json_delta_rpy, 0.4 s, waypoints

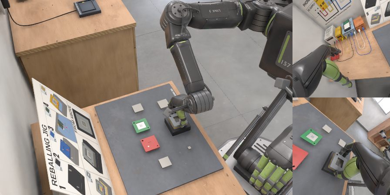R 419 -222 57, 0 -1 -100, -30 -95 0, 52, tips 15 14 124, 24 80 125, 6 80 125, -10 43 56, -22 42 51. L 483 162 286, 0 0 -100, -100 0 0, 96, tips 15 12 123, 21 -106 124, 4 -106 125, -13 -107 122, -28 -104 102. Camera 939 278 960, -41 -54 -74, -78 63 -3

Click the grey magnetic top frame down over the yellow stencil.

{"right": {"position": {"x": -0.1, "y": 0.8, "z": -5.2}, "rotation": {"roll": 0.1, "pitch": 0.4, "yaw": 0.1}, "grip": 0.38, "thumb": {"thumb_x": 1.2, "thumb_y": 11.4, "thumb_z": -0.7}, "index": {"index_x": -0.3, "index_y": -6.2, "index_z": 0.3}, "middle": {"middle_x": 0.7, "middle_y": -5.0, "middle_z": -1.0}, "ring": {"ring_x": -0.1, "ring_y": 0.3, "ring_z": -0.2}, "little": {"little_x": 0.5, "little_y": -0.4, "little_z": 0.8}}, "left": {"position": {"x": 0.1, "y": 0.9, "z": -0.2}, "rotation": {"roll": 0.0, "pitch": 0.0, "yaw": 0.4}}}
